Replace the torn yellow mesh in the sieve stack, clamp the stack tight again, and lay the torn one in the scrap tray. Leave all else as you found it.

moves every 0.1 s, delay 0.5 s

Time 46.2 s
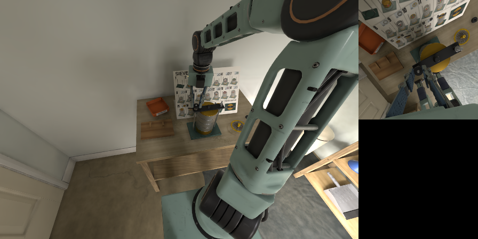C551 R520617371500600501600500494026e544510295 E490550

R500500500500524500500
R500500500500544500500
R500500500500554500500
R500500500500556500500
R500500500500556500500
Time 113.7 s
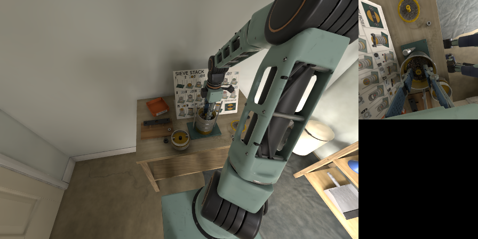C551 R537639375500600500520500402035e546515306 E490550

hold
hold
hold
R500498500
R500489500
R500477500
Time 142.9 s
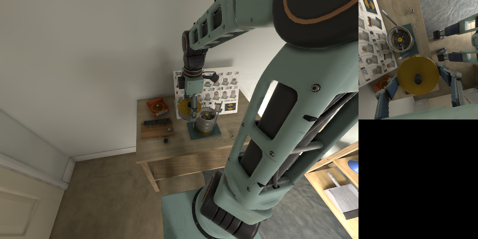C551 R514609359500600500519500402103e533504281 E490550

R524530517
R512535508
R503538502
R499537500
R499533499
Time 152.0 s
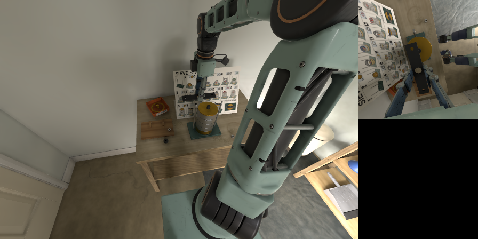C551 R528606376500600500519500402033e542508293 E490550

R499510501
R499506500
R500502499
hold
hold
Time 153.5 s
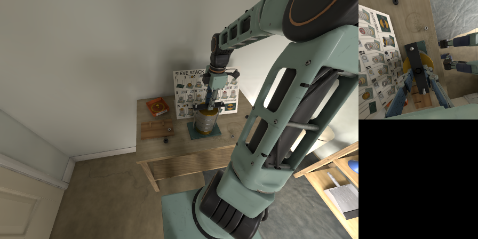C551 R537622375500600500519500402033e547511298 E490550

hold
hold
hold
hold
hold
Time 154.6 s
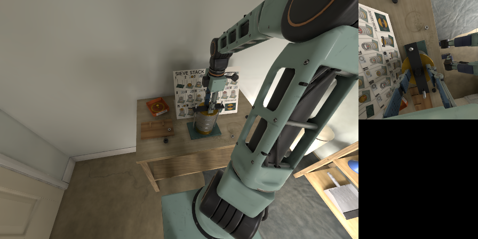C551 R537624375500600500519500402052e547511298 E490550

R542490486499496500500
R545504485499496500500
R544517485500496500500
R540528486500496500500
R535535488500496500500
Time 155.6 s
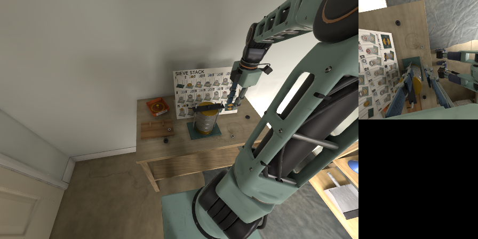C551 R566615365499600500530500405035e551508288 E490550

R508550497500496500500
R505548499501496499500
R502542499501496499500
R501531499501497499500
R500518499
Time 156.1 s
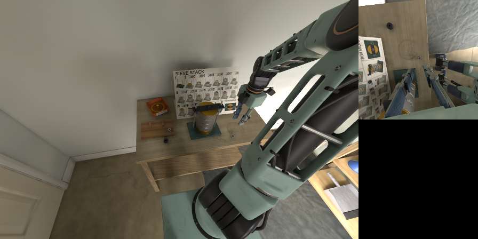C551 R578643361499600499537500407035e564516296 E490550

R500507500500499500500
hold
hold
hold
R499506500
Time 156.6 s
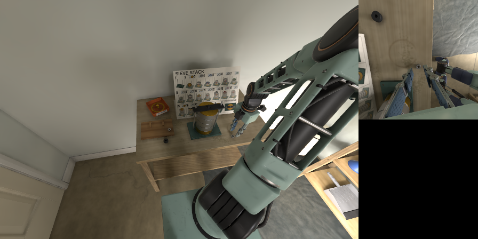C551 R579662361500600500543500410035e571525305 E490550

R499513500
R500515499
R500512499
R499507500
hold
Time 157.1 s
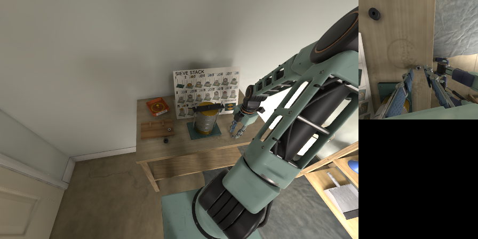C551 R579663361500600500543500410035e572526306 E490550

hold
R501499500500500500475
hold
hold
hold
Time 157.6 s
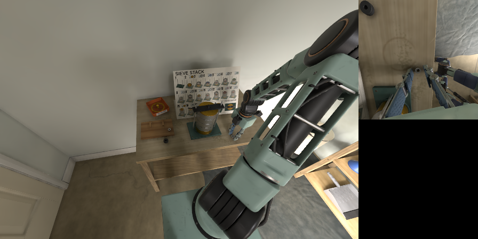C551 R579669361500600500543500410035e573528309 E490550

hold
hold
hold
hold
R500491500
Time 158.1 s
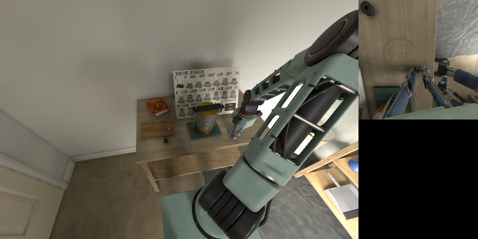C551 R579669361500600500543500410017e573528309 E490550

R499479500500501500500
R498465501500503500500
R497457503500505500500
R494452505500505500500
R491450506500505500500
R488452508499505500500
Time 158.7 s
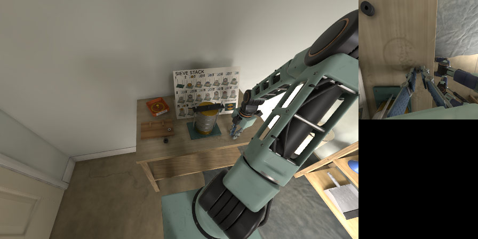C551 R579664361500600500543500410017e572526306 E490550

R485452511499505501500
R482455513499504501500
R480455515500504500500
R477458517500505500500
R474461519500505500500
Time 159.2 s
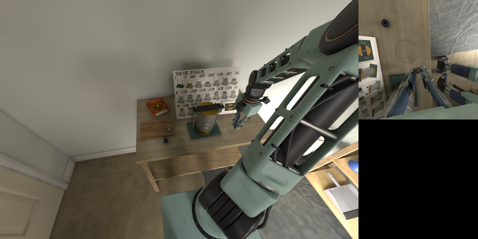C551 R576641363501600501535501406017e561514295 E490550

R473468520499505500500
R473474520499505500500
R479489515500504501500
R487503509500503501500
R495510504
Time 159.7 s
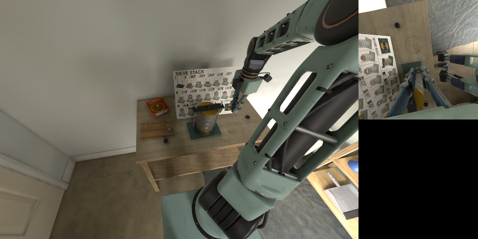C551 R563615371500600500526500403017e552510291 E490550

R499511502
R500511500501500500500
R500510499
hold
R501502500
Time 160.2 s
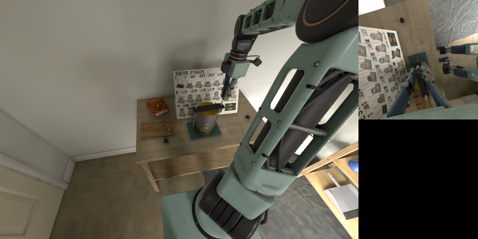C551 R554610378500600499520499402017e550511296 E490550

hold
hold
R500506500
R500513500
R500515500
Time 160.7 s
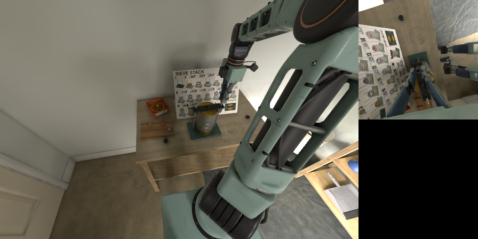C551 R554614378500600500519500402017e551511296 E490550

R499513500
R499508500
R500502500
hold
hold
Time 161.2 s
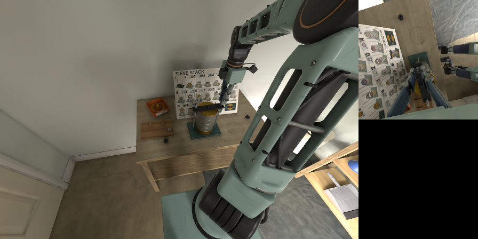C551 R554618378500600500519500402017e551512298 E490550

hold
hold
R500501500500500500518
hold
hold
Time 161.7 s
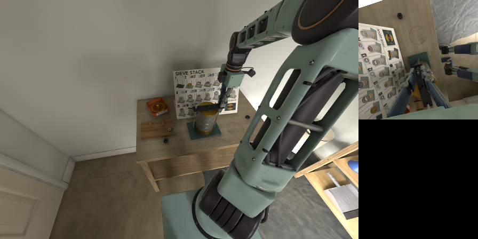C551 R554620378500600500520500402017e552513299 E490550

hold
hold
hold
R500494500
R500484500
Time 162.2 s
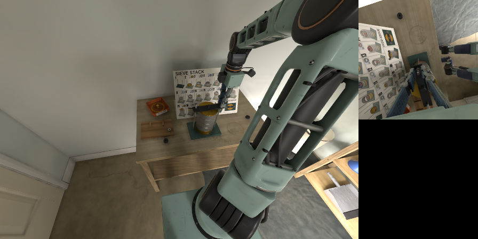C551 R554621378500600500519500402030e552513299 E490550

R497474500500502500500
R492467500500505500500
R481469499500508500500
R465479496499510500500
R453490495499511500500
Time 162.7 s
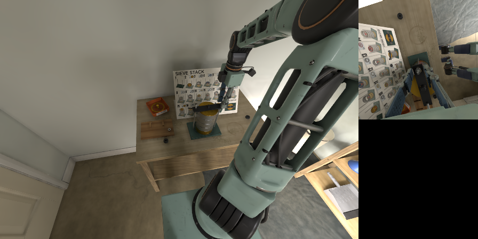C551 R554617378500600500519500402035e551512297 E490550

R447501495500511500500
R448510495500511500500
R449515495500511500500
R450520495500511500500
R452524495500511501500
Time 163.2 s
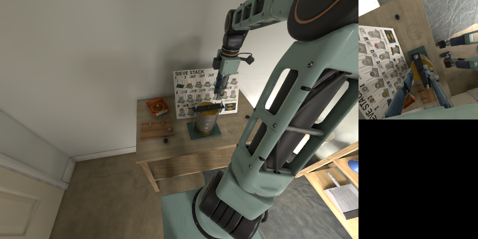C551 R540605376500600500504500400035e543508293 E490550

R454529496500511501500e494507518
R458532496500511500500
R460536496500511501500
R464539496501511501500
R469543497501511501500
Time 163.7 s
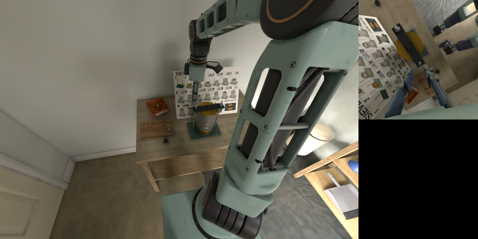C551 R512614373500600500483500401035e536509297 E490550

R473547497500512500500
R479548498500511500500
R485549498501511501500
R491544499501510501500
R496534499501509501500
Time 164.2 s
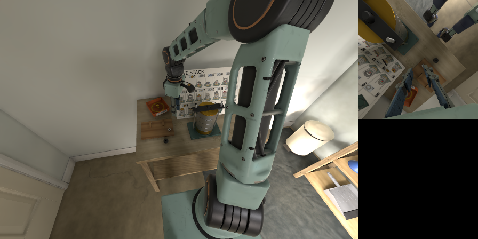C551 R491634371500600500463500407035e530515310 E490550

R499520500501506500500
R500509500
hold
R501499500
hold
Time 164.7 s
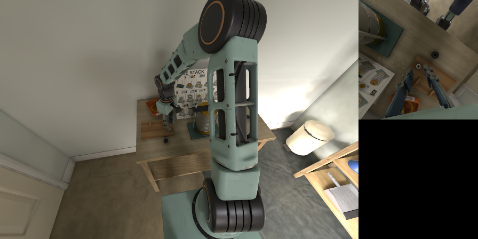C551 R484658370500600500445500416035e522525322 E490550

R500503500
R500510500
R501514499
R501514499
R500510500
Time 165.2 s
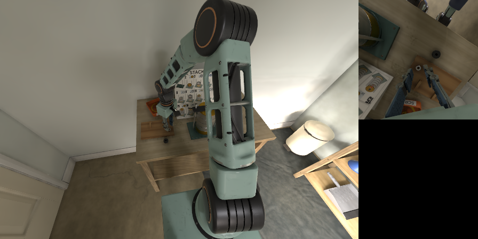C551 R484660370500600500444500417035e521526323 E490550

hold
R500501500
R500500500500500500474
hold
hold
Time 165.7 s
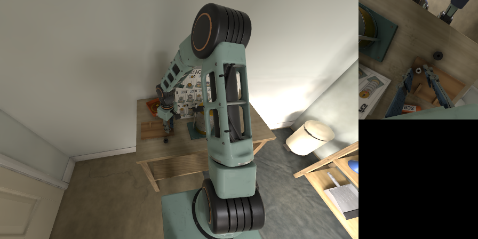C551 R484666370500600500444500417035e520529326 E490550

hold
hold
hold
hold
hold
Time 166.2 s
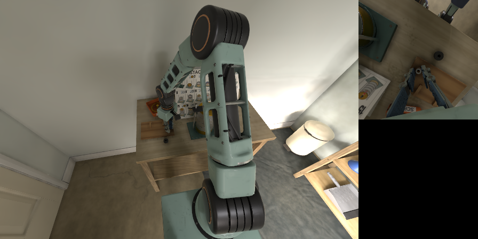C551 R484667370500600500444500417018e520529327 E490550

R500490500
R501478500500499500500
R503465500500493500500
R505457500499487500500
R511453500499485500500
R516451500499484500500
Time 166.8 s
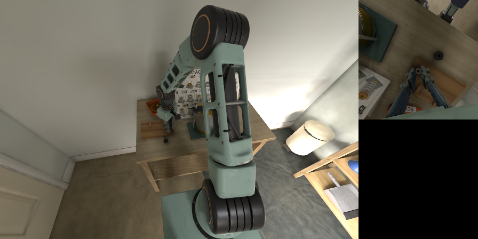C551 R484665370500600500444500417017e520528326 E490550

R521452500499484500500
R524454501500484500500
R528456501499484500500
R531457501499485500500e516488475
R534461502499485500500
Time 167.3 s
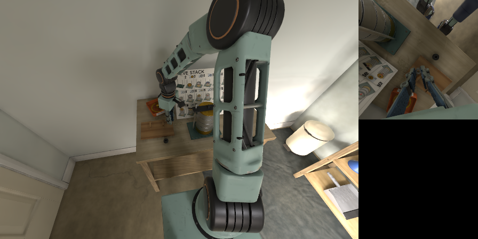C551 R489642370500600500463500407017e528518314 E490550

R536464501499484500500
R537469501499485500500
R536475501500485499500
R528489501500486499500
R517502501500489499500
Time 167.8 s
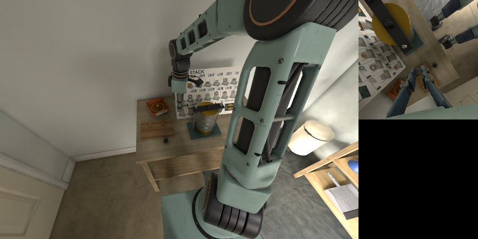C551 R504619371500600500491500400017e536510299 E490550

R508509501500494499500
R502510500500498500500
R500510500
R500510500
R500507500
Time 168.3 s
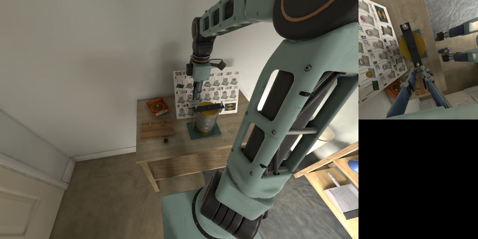C551 R520609371500600500518500402017e540507292 E490550

hold
hold
R500506500
R500513500
R500515500
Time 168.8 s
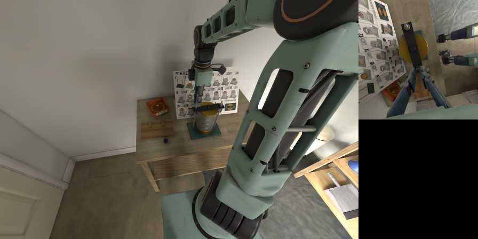C551 R521614371500600500519500402017e541508294 E490550

R500512500
R500507500
hold
hold
hold
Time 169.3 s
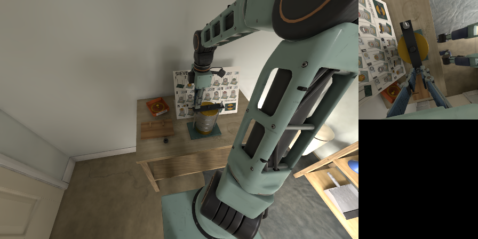C551 R521619371500600500519500402017e541509296 E490550

R500501500500500500518
hold
hold
hold
hold
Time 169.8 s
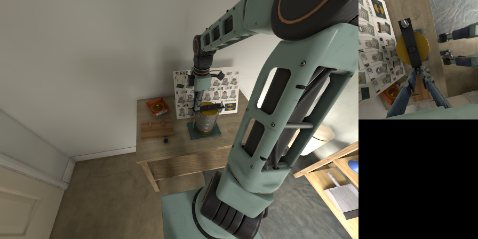C551 R521620372500600500519500402017e542509296 E490550

hold
R500493500
R500482500
R497474498500505500508
R493472497500514500500
R483481492499521500500
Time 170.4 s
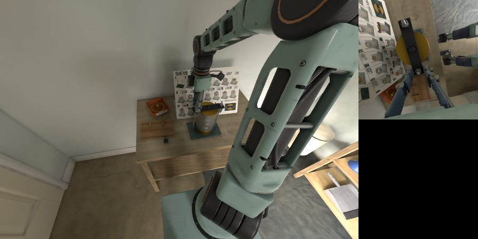C551 R521621371500600500519500402035e542510296 E490550

R469495485499526500500
R460511481500527499500
R457522480500528499500
R460531481500528500500
R463536482500529501500
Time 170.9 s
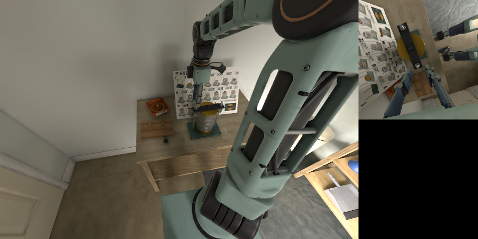C551 R515609369500600500496500400043e537507290 E490550

R465540483500529501500
R469542485500528501500
R473545487500528501500
R478548489500528500500
R482551491501529500500
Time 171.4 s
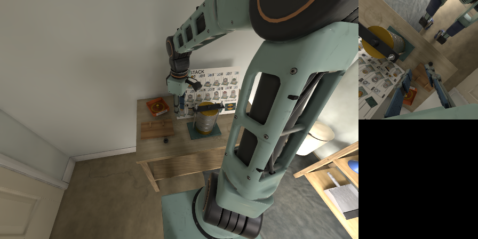C551 R496622359501600500451500413043e531507292 E490550

R487551494501529501500
R492544496501526501500
R497534498500522500500e486515519
R499520500501515500500
R501507501
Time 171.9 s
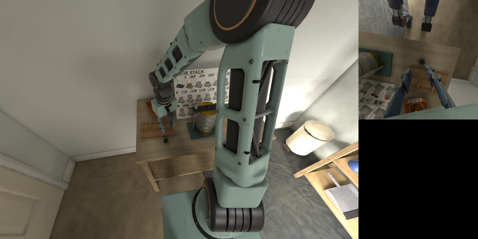C551 R482647352501600500413501450043e522514307 E490550

hold
R500499500500500501500
hold
R500500500500500500500
R500504501
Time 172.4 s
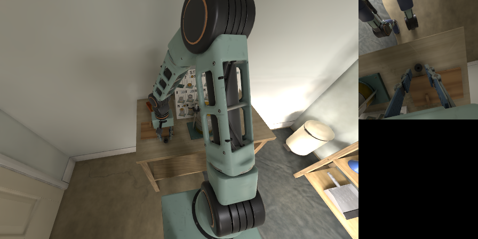C551 R480663351500600500402500481043e515520315 E490550

R499511501
R499515501
R500514501
R500509500
R500504500
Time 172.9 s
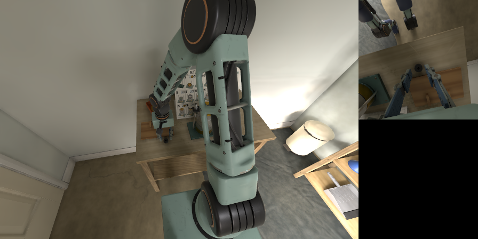C551 R480663352500600500402500482043e515521316 E490550

hold
R500500500
R500500500500500500474
hold
hold
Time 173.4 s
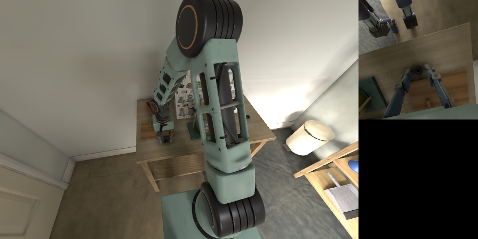C551 R480669352500600500402500482043e512524319 E490550

hold
hold
hold
hold
hold
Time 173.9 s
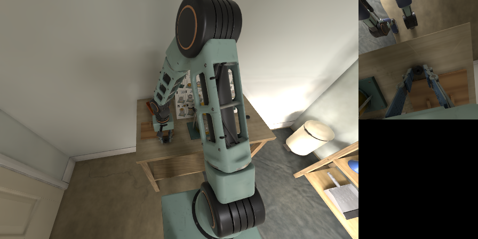C551 R480669352500600500402500482026e512524319 E490550

R500489500500498500500
R501476500500493500500
R505462502500475500500
R510454505499456500500
R517450508499446500500
R522450510499444500500
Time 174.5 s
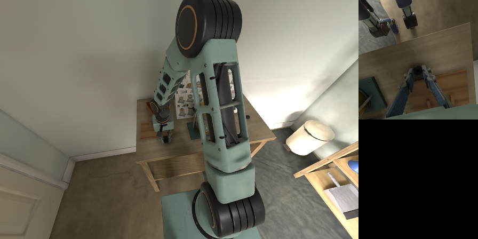C551 R480667352500600500402500480025e513523318 E490550

R525453512499445500500
R528454514499445500500
R532455515500444500500
R533458515500444500500e524494482
R535460516499444499500e524497487
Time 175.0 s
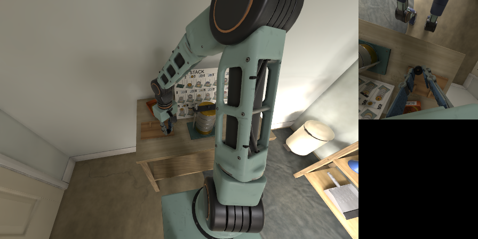C551 R486643355500600500443500418025e529513306 E490550

R538461519499444499500e523500490
R538466518500445500500e524503494
R537473517500445500500
R529488514500447500500
R519502510499453500500
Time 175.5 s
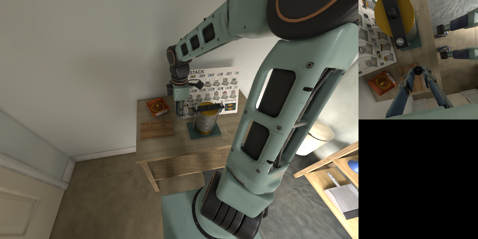C551 R503619363500600500543500409025e542509295 E490550

R510510505500471499500
R503512502
R500511499
R500510500500500500500
R500506500
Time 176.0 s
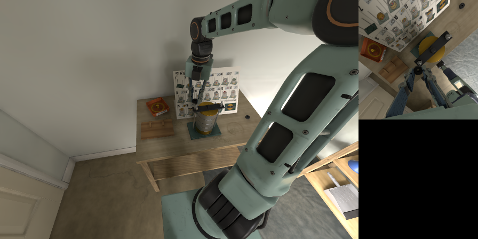C551 R519609371499600499599500485025e556513295 E490550

hold
R500500500
hold
R500501500
R500505500
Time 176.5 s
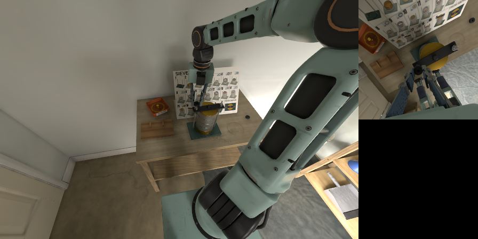C551 R520614371500600500600500494025e558514297 E490550

R500508500500504500500
R500506500500524500500
R500502500500545500500
R500502500500554500500
R501502500500555500500
R501501500500556499500
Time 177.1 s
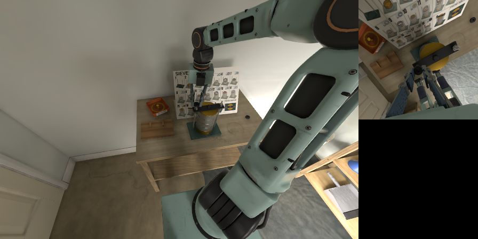C551 R520616371500600500600500493025e558515298 E490550

R501501500500556499500
R501501500500556500500
R501501499500557499500e490497498
R501501499500557499500
R501501499500557500500
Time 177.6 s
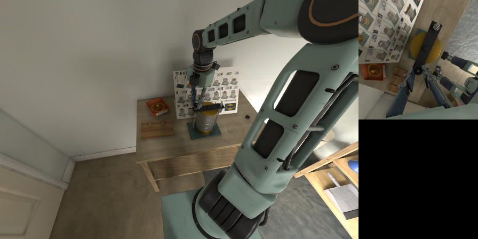C551 R520616371500600500560500420025e548511296 E490550

R501501499500556500500
R501501498500555500500
R501501498499555500500
R501501498499556500500
R501501498499557499500
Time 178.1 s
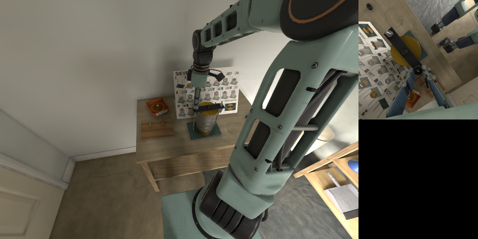C551 R520616371500600500459500409025e542509295 E490550

R500501498499557500500
R500501498500556500500
R500501498500556500500
R500501498499556500500e497500500
R500501498499556500500
